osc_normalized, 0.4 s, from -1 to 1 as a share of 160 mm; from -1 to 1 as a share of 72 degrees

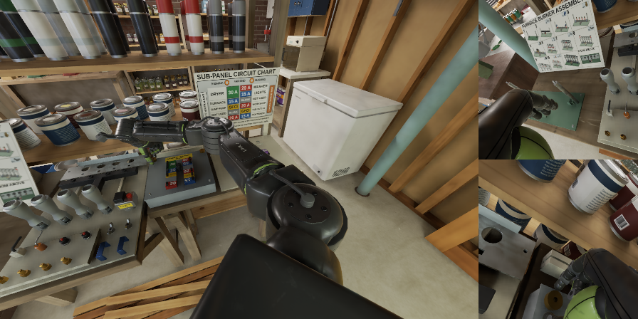R 662 -367 908, 1 2 -100, 60 -80 -1, 18, tips 15 24 124, 15 70 125, 7 43 74, -10 40 66, -21 39 59. L 574 138 1145, 0 0 -100, -100 0 0, 96, tips 15 12 123, 21 -106 124, 4 -106 125, -13 -107 122, -28 -104 102. Base. Head -61 40. Camera 65 -75 1361, 37 -67 -64, -88 -48 0

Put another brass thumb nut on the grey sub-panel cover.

[-0.318, -0.215, 0.247, 0.000, 0.004, 0.171, 0.58, 0.000, 0.000, 0.000, 0.000, 0.000, 0.000, 0.000, 0.000, 0.000, 0.000, 0.000, 0.000, 0.000, 0.000, 0.000, -0.001, 0.004, 0.000, 0.000, 0.000, 0.000, -1.00, 0.000, 0.000, 0.000, 0.000, 0.000, 0.000, 0.000, 0.000, 0.000, 0.000, 0.000, 0.000, 0.000, 0.000, 0.000, 0.000, 0.000, 0.000, 0.000, 0.000]
